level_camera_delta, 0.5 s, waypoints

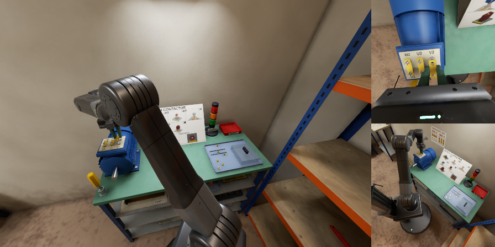R -368 474 539, 0 100 0, 98 0 21, 17. Base. Camera 739, 0 59 81, 100 0 0

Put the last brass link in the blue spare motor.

R500520500500500500491 B500500500
